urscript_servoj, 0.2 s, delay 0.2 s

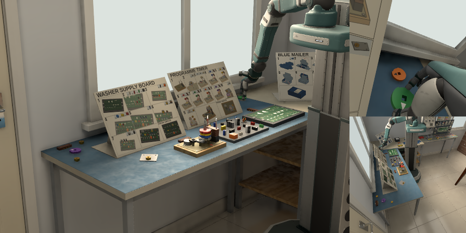R joints 99 94 65 -17 19, -17 -622 849, 18 -8 -98, -41 -91 0, 28, tips 15 17 124, 15 76 125, 6 44 68. Torso joints 942. Base. Camera 1675 1628 1625, -46 -83 -31, -87 49 -1
servoj([1.7342, 1.6354, 1.1305, -0.2995, 0.3279])
rq_move(180)
set_thumb([0.015, 0.017, 0.124])
set_index([0.015, 0.076, 0.125])
set_middle([0.006, 0.044, 0.068])
set_torso([0.942])
set_base([0.000, 0.000, 0.0000])

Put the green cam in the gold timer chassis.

servoj([1.7067, 1.3697, 1.6675, -0.5695, 0.3282])
rq_move(220)
set_thumb([0.015, 0.026, 0.123])
set_index([0.016, 0.067, 0.124])
set_middle([0.006, 0.044, 0.064])
set_base([0.000, 0.000, 0.0001])
